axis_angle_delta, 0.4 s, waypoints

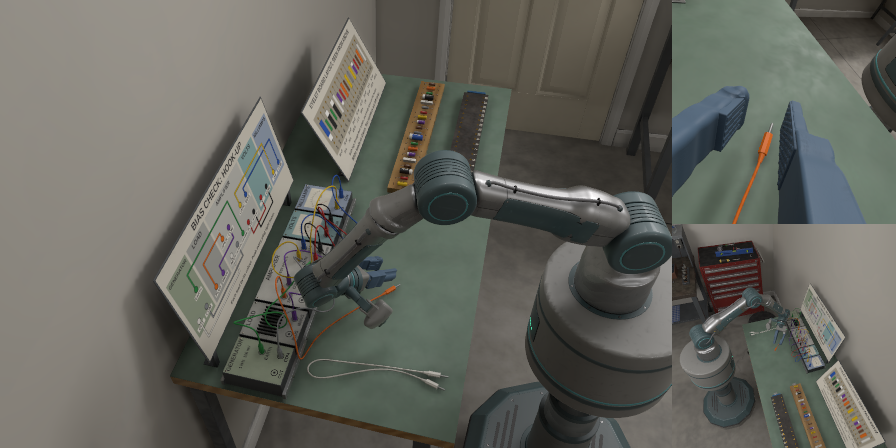R 519 42 84, -46 -72 -53, -85 53 2, 32. Base. Camera 252 995 1328, 26 -63 -73, -94 -33 -5

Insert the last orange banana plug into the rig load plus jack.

position: -0.1 0.2 -4.5; rotation: -0.29 0.92 0.27 10.8
